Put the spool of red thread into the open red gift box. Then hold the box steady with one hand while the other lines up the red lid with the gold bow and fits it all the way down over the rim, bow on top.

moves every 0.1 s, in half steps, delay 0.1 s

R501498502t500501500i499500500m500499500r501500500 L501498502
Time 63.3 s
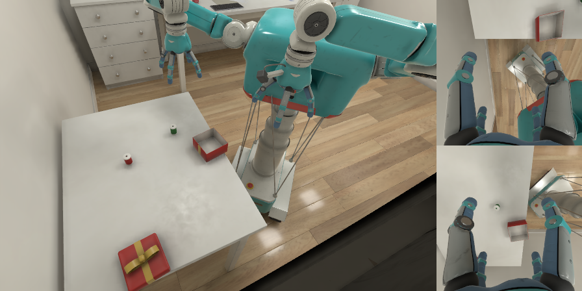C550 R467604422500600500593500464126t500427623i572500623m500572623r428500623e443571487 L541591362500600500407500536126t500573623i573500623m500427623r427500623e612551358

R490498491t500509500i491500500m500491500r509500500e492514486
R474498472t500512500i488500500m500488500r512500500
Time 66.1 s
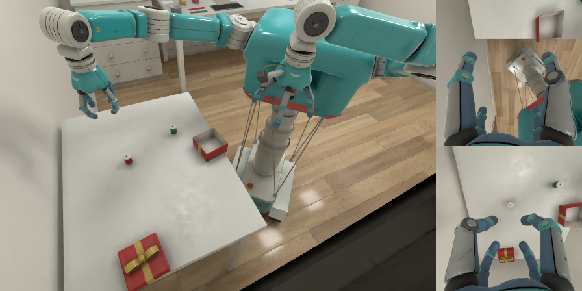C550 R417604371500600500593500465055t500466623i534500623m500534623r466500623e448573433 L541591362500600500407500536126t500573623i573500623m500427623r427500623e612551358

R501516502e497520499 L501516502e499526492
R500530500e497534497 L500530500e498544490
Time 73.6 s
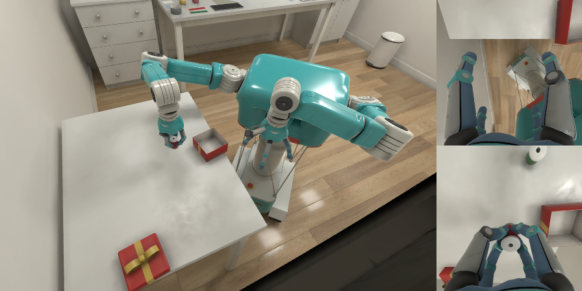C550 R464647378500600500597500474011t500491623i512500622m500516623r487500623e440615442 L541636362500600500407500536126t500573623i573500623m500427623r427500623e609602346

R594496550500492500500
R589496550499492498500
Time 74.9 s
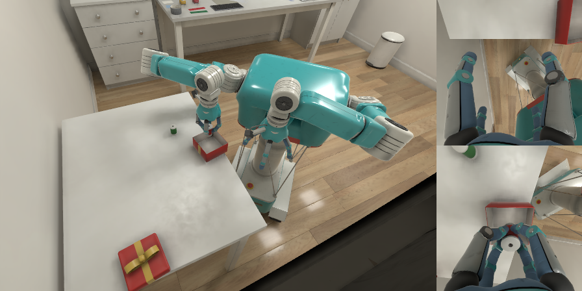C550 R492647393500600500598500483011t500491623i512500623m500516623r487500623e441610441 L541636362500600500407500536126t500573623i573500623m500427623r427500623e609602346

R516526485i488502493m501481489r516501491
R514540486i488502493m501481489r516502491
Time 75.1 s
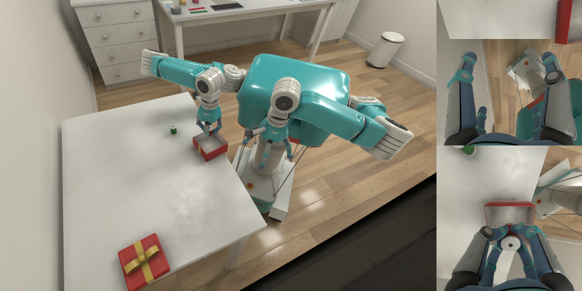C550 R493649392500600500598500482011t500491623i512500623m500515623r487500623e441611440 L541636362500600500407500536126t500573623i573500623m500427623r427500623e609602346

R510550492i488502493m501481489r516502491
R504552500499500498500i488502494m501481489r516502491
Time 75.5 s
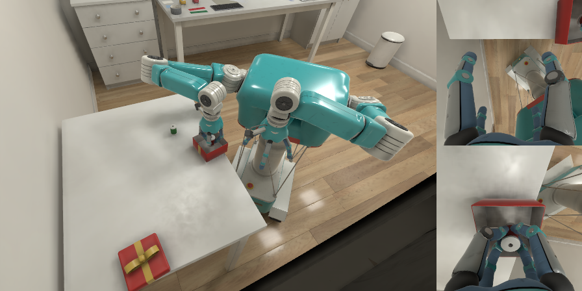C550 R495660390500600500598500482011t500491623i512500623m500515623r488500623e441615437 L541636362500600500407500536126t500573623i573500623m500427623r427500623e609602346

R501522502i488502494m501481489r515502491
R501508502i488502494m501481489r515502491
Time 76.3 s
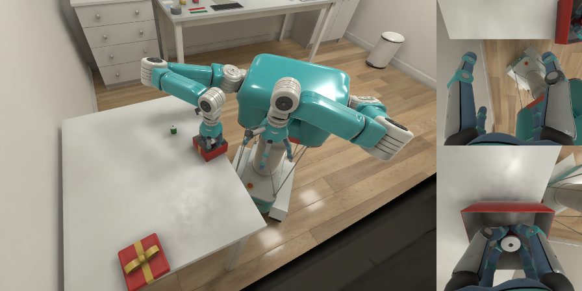C550 R495665390500600500598500482011t500491623i512500623m500516623r487500623e440617437 L541636362500600500407500536126t500573623i573500623m500427623r427500623e609602346

Rt500498500i502500500m500502500r498500500
Rt500497499i503500499m500503499r497500499
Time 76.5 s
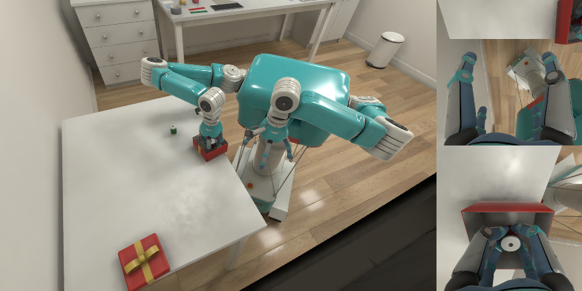C550 R495664390500600500598500482014t500490623i513500623m500517624r486500623e440617437 L541636362500600500407500536126t500573623i573500623m500427623r427500623e609602346

Rt500496500i504500500m500504500r496500500
Rt500486500i512500500m500511500r488500500
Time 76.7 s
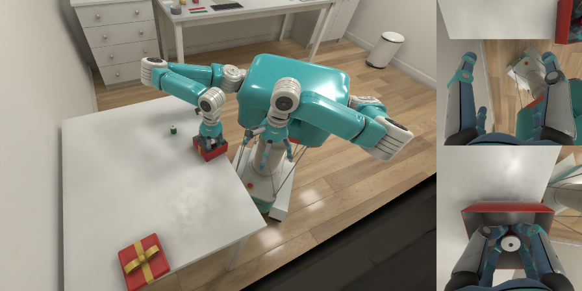C550 R495664390500600500598500482017t500488623i514500623m500519623r485500623e440617437 L541636362500600500407500536126t500573623i573500623m500427623r427500623e609602346

Rm500508500r490500500
Rm500504500r493500500
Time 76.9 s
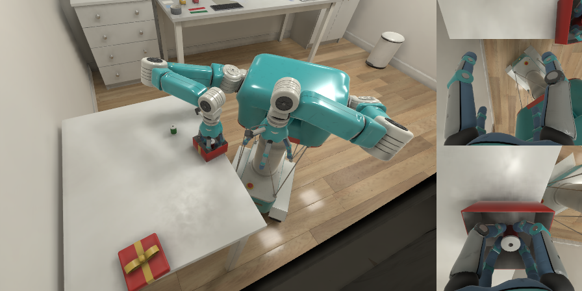C550 R495664390500600500598500482030t500481623i520500623m500524623r479500623e440617437 L541636362500600500407500536126t500573623i573500623m500427623r427500623e609602346

hold
hold
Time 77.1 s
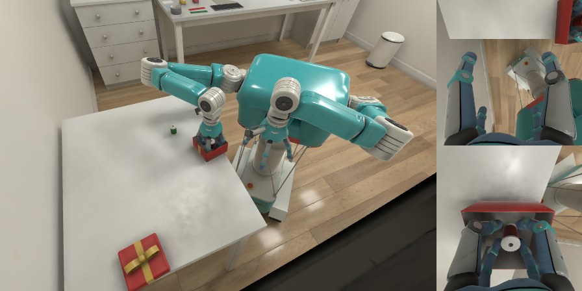C550 R495664390500600500598500482038t500475623i525500623m500526623r475500623e440617437 L541636362500600500407500536126t500573623i573500623m500427623r427500623e609602346

hold
R501474502t500498500i502500500m500502500r498500500 L492498501497502508500
R500448500 L482498499493506516500
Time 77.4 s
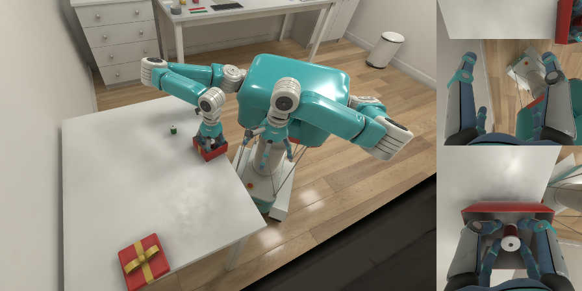C550 R495665390500600500598500482038t500475623i526500623m500526623r475500623e440617437 L541636362500600500407500536126t500573623i573500623m500427623r427500623e609602346

R498424494499500503500t500498500r498500500 L474500493492508523500
R493414483497500503500 L465504493490510528500
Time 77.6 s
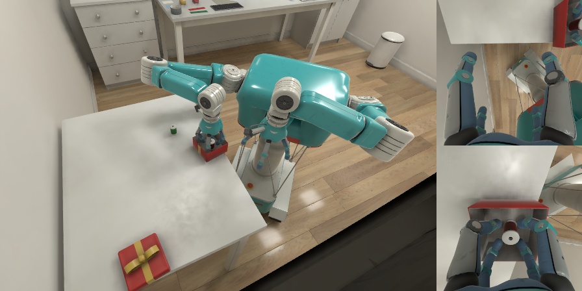C550 R495659390500600500598500482040t500473623i527500623m500527623r474500623e441616437 L539636362494600498407495537126t500573623i573500623m500427623r427500623e609602346

R480432456491502504500 L462506492489512531500
R468462427483502505500e507492484 L462504492489512531500
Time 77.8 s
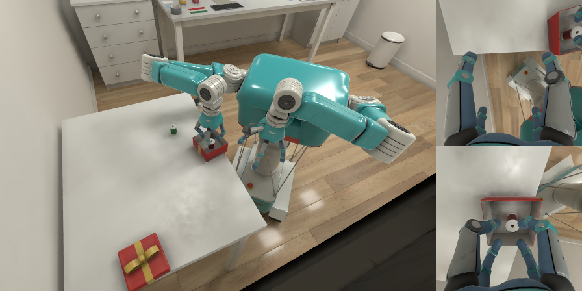C550 R494650389499600499598501482042t500473623i527500623m500528623r473500623e442612436 L534636361484599495410488541126t500573623i573500623m500427623r427500623e610603345

R459484411477502507500e507500480 L461504490487514531500
R457494405476502510500e505508476 L464504491484514530500
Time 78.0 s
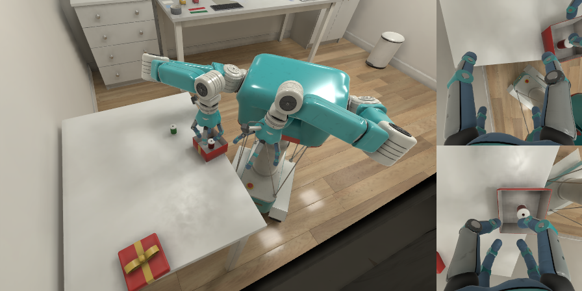C550 R490646381498600493598501482042t500472623i527500623m500528623r473500623e443611434 L530637360473596492413480546126t500573623i573500623m500427623r427500623e612605343

R457498405476502510500e507510474 L465502493484514530500
R459498404475502508500 L465504493483516528500
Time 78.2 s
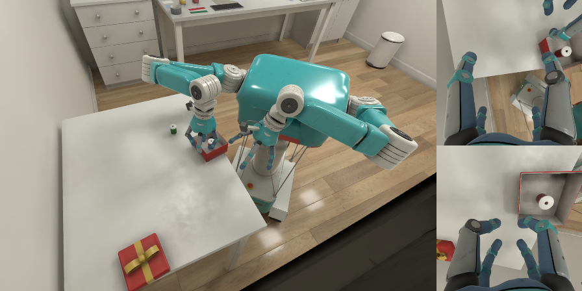C550 R486645371495599485598502481042t500472623i527500623m500528623r472500623e444612431 L526638358462592488419473552126t500573623i573500623m500427623r427500623e613607342

R459498404475502508500 L469504493485516526500
R458498407475502508500 L472502494486514525500
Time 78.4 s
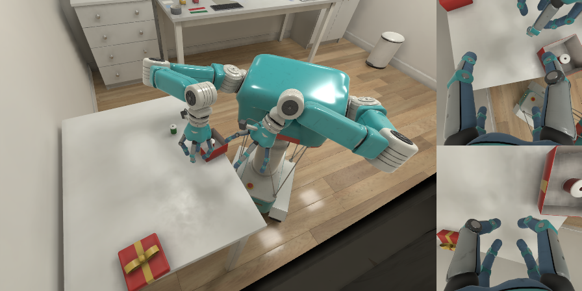C550 R481645360492597476598503480042t500472623i527500623m500528623r472500623e445613428 L522638357452586485425468558126t500573623i573500623m500427623r427500623e614609341

R457498405475502508500 L479502496489512520500
R457498405475502508500 L484500498491508515500
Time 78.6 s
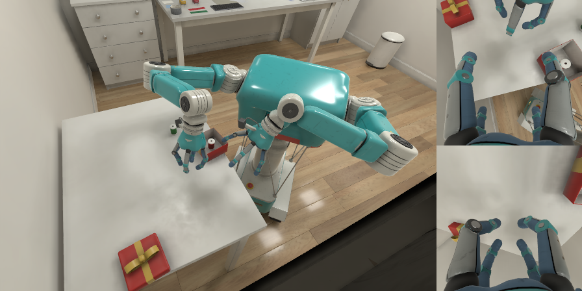C550 R476645349489594468598504478042t500472623i527500623m500528623r472500623e446615425 L518639356443581483431465564126t500573623i573500623m500427623r427500623e615611340

R457498405475502508500 L492498501495504509500
R459498404476502510500
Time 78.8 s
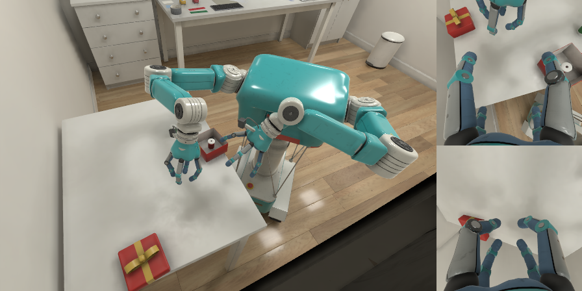C550 R472645339486591460597505477042t500472623i528500623m500528623r472500623e447616421 L516639356438577483436463567126t500573623i573500623m500427623r427500623e615613339

R459498404476502510500
R459496404475502508500e523514461
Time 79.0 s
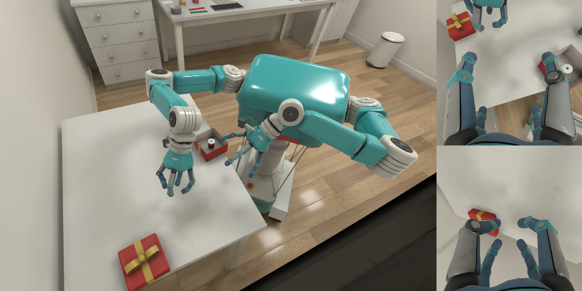C550 R467645328483586453597506476042t500472623i528500623m500528623r472500623e449618417 L516639356437576482436463568126t500573623i573500623m500427623r427500623e616613339

R461496408477502507500e526508463
R464496415477502507500e526512463
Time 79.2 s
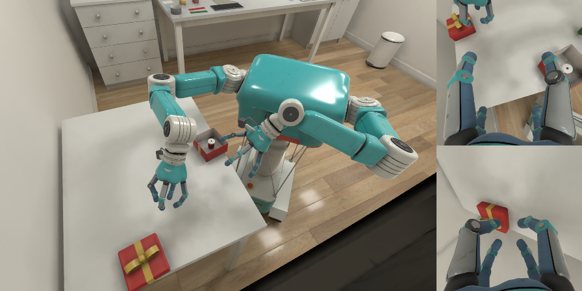C550 R462645317480581446597507475042t500472623i528500623m500528623r472500623e451620413 L516639356437576482436463568126t500573623i573500623m500427623r427500623e616613339

R472496436481502506500 L501498502
R480500456488502503500
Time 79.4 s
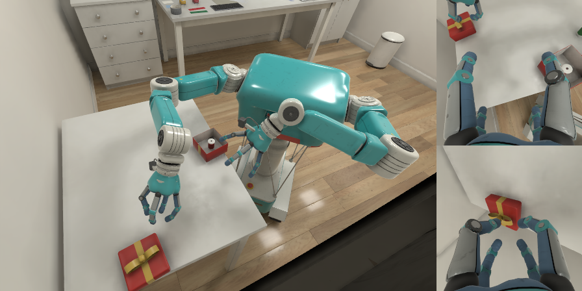C550 R458644308477576439596507473042t500472623i528500623m500528623r472500623e455621409 L516638356437575482436463568126t500573623i573500623m500427623r427500623e616612339

R490494476493502503500
R499494492496500502500
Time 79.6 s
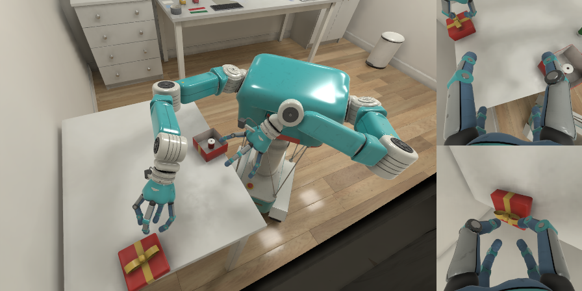C550 R455645303476573436596507472042t500472623i528500623m500528623r472500623e457622406 L516639355437576482436463568126t500573623i573500623m500427623r427500623e616613339

hold
R500498500
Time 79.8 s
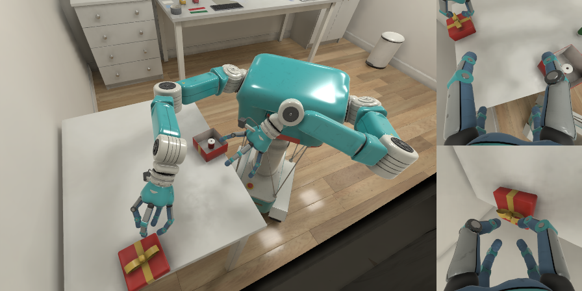C550 R455645301475572435596508472042t500472623i528500623m500528623r472500623e457622405 L516639356437576482436463568126t500573623i573500623m500427623r427500623e616613339

hold
hold
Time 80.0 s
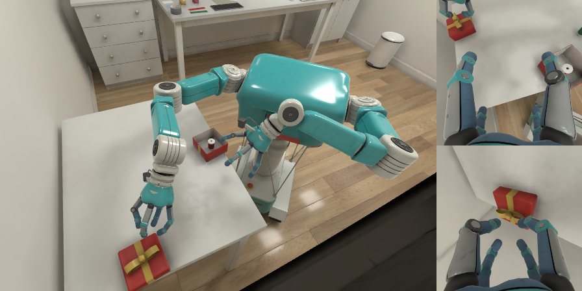C550 R455645301476572435596508472042t500472623i528500623m500528623r472500623e457622405 L516639356437576482436463568126t500573623i573500623m500427623r427500623e616613339

hold
hold
L501496502
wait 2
R497504486t500502499i498500499m500497499r503500499 L501496502
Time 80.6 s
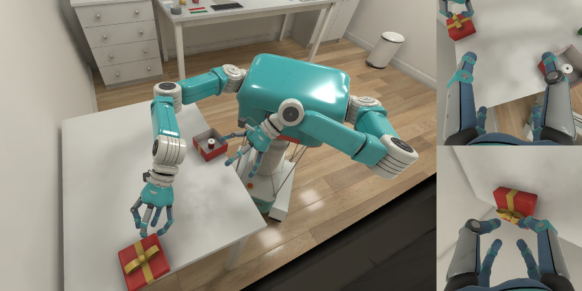C550 R455645301476572435596507472042t500472623i528500623m500528623r472500623e457622405 L516639356437576482436463568126t500573623i573500623m500427623r427500623e616613339

R490514470500502500500t500506498i492500497m500492497r508500497
R486524454501502497500t500501500i498500500m500498500r502500500
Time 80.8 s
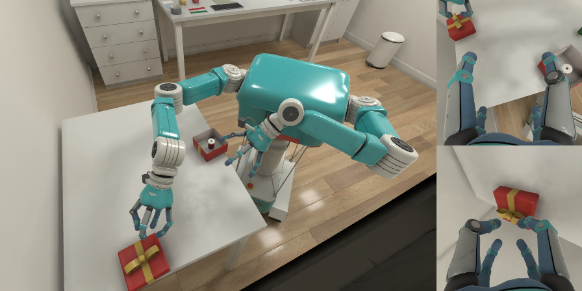C550 R454646299476572435596507472040t500473623i527500622m500527623r474500623e458623404 L516639356437576482436463568126t500573623i573500623m500427623r427500623e616613339

R483526448501502497500t500504499i494500498m500493498r506500498
R487528458t500499502i502500502m500502502r498500502
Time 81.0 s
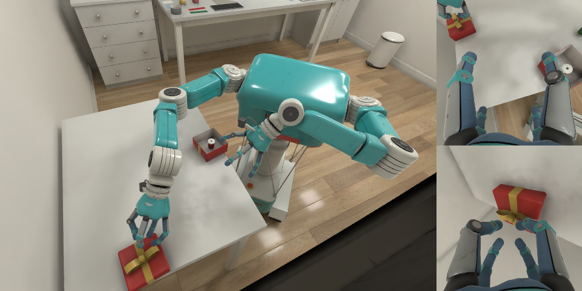C550 R452649294476573436596506471035t500476622i523500622m500524622r477500622e462624400 L516639356437576482436463568126t500573623i573500623m500427623r427500623e616613339

R491528473500502500500t500502499i497500499m500497499r503500499
R493528483t500498501i503500502m500503502r497500502
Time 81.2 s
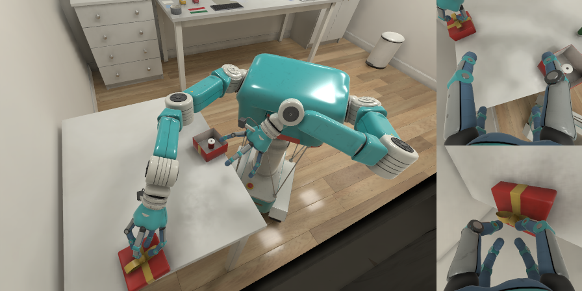C550 R451652289476573436595506471033t500476623i523500622m500523622r477500622e468626395 L516639356437576482436463568126t500573623i573500623m500427623r427500623e616613339

R497524488
R498514494m500503501r497500501
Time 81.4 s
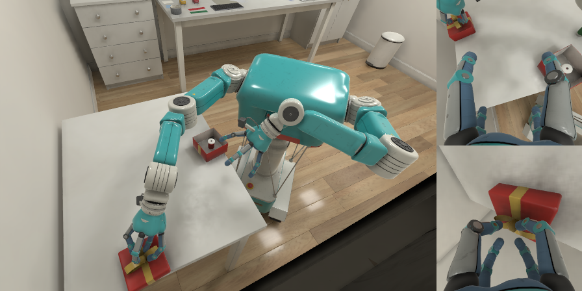C550 R450656288476573436595506470034t500476623i523500622m500523623r477500623e471627393 L516639356437576482436463568126t500573623i573500623m500427623r427500623e616613339

hold
hold
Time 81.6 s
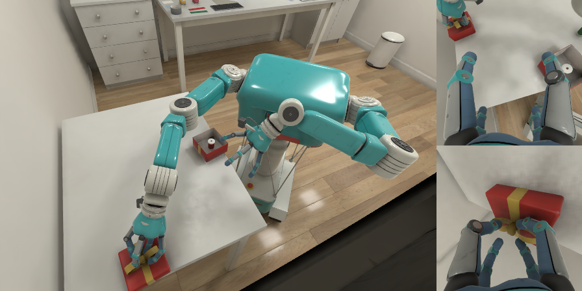C550 R450657287476573436595506470036t500475623i525500623m500525623r475500623e472628392 L516639356437576482436463568126t500573623i573500623m500427623r427500623e616613339

hold
R502498504t500505500i495500500m500495500r505500500
R502500504
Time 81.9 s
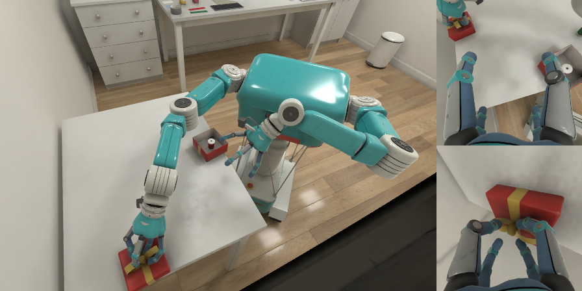C550 R450657287476573436595506470037t500475623i525500623m500525623r475500623e472628392 L516639356437576482436463568126t500573623i573500623m500427623r427500623e616613339

R502502504t500505500i495500500m500495500r505500500
R502500504t500505500i494500500m500495500r505500500
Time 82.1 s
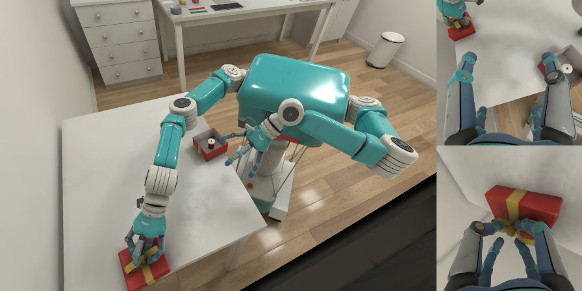C550 R450658287475573436595506470029t500479623i521500623m500522623r479500623e471629392 L516639356437576482436463568126t500573623i573500623m500427623r427500623e616613339

R502502504t500505500i495500500m500499500r505500500
R502502504t500505500i494500500r505500500
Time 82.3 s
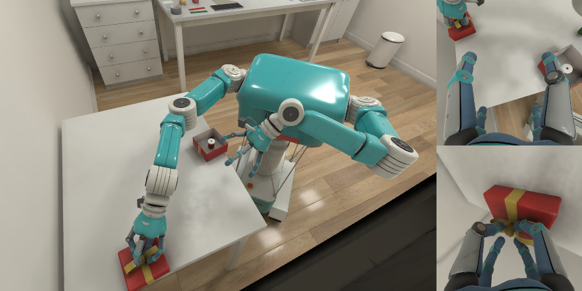C550 R450658288475573436595506470025t500482623i518500624m500520624r481500623e471629393 L516639356437576482436463568126t500573623i573500623m500427623r427500623e616613339

R502502504t500505500i500500499r505500500
Rt500505500i502500500r506500500
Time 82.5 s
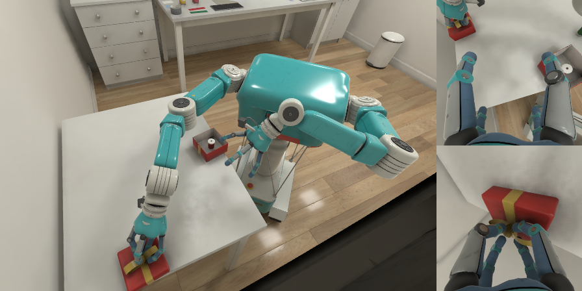C550 R451659288475573436595506470023t500485623i515500623m500521624r483500624e470629393 L516639356437576482436463568126t500573623i573500623m500427623r427500623e616613339

R501500502t500502499i500500499m500498499r502500499
R501502502t500503498i493500498m500492497r507500496
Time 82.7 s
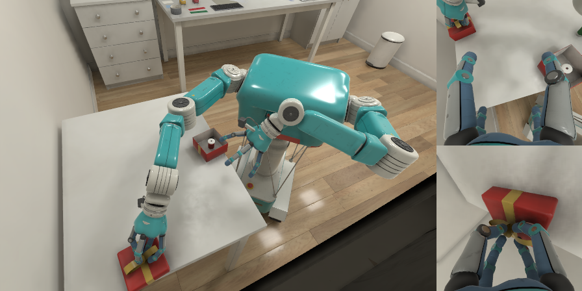C550 R451658288475573436595506470021t500486624i516500623m500521624r484500624e470629393 L516638356437576482436463568126t500573623i573500623m500427623r427500623e616613339

R501502502t500505497i489500496m500489496r510500495
Ri491500497m500490496
